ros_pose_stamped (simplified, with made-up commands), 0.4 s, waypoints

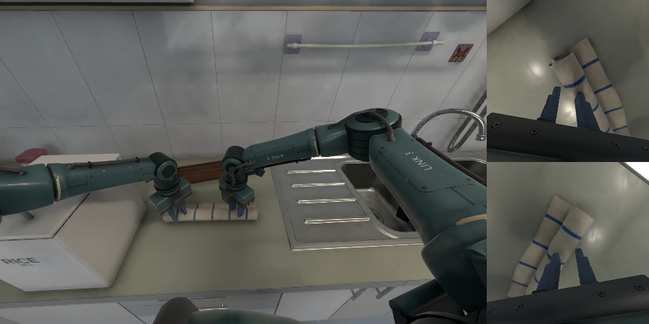R 483 -121 59, 1 0 -100, -89 -45 -1, 26. L 531 65 49, 2 0 -100, 52 -85 1, 25. Base. Camera 111 -26 557, 75 -24 -61, -30 -95 0
right_pose: {position: {x: 0.4827, y: -0.1211, z: 0.0588}, orientation: {x: -0.853, y: 0.523, z: -0.006, w: 0.001}}
right_gripper: {position: 0.0259}
left_pose: {position: {x: 0.5310, y: 0.0651, z: 0.0489}, orientation: {x: 0.963, y: 0.271, z: 0.009, w: 0.004}}
left_gripper: {position: 0.0254}
base: {forward: 0.0000, left: 0.0000, turn_left: 0.000}

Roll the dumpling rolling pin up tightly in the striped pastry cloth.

right_pose: {position: {x: 0.5091, y: -0.1284, z: 0.0449}, orientation: {x: -0.853, y: 0.523, z: -0.005, w: 0.000}}
left_pose: {position: {x: 0.5655, y: 0.0554, z: 0.0449}, orientation: {x: 0.962, y: 0.273, z: -0.001, w: -0.004}}
left_gripper: {position: 0.0255}
base: {forward: -0.0001, left: -0.0001, turn_left: 0.000}
